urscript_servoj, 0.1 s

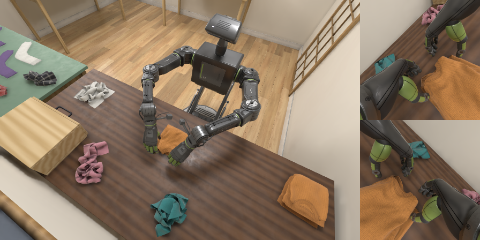R joints 93 18 -86 55 90 -63 19, 656 -68 66, -16 12 -98, 92 37 -11, 64, tips 15 7 124, 21 86 125, 4 86 125, -12 87 122, -27 89 109. L joints 100 16 -102 54 104 -56 17, 654 51 68, -16 -12 -98, -92 39 11, 64, tips 15 -7 125, 21 -86 125, 4 -86 125, -13 -87 122, -27 -89 109. Torso joints 245. Base. Camera 956 188 886, -51 -23 -83, -48 88 5
servoj([1.6234, 0.3225, -1.5054, 0.9559, 1.5677, -1.1021, 0.3238]) # right
rq_move(84) # right
set_thumb([0.015, 0.007, 0.124]) # right
set_index([0.021, 0.086, 0.125]) # right
set_middle([0.004, 0.086, 0.125]) # right
set_ring([-0.012, 0.087, 0.122]) # right
set_little([-0.027, 0.089, 0.109]) # right
servoj([1.7495, 0.2786, -1.7856, 0.9405, 1.8173, -0.9765, 0.3030]) # left
rq_move(86) # left
set_thumb([0.015, -0.007, 0.125]) # left
set_index([0.021, -0.086, 0.125]) # left
set_middle([0.004, -0.086, 0.125]) # left
set_ring([-0.013, -0.087, 0.122]) # left
set_little([-0.027, -0.089, 0.109]) # left
set_torso([0.245])
set_base([0.000, 0.000, 0.0000])

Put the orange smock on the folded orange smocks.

servoj([1.6014, 0.3250, -1.5108, 0.9699, 1.5496, -1.0788, 0.3337]) # right
set_index([0.021, 0.087, 0.125]) # right
set_middle([0.004, 0.087, 0.125]) # right
servoj([1.7252, 0.2795, -1.7845, 0.9408, 1.8083, -0.9588, 0.3021]) # left
set_thumb([0.015, -0.008, 0.125]) # left
set_little([-0.027, -0.088, 0.109]) # left
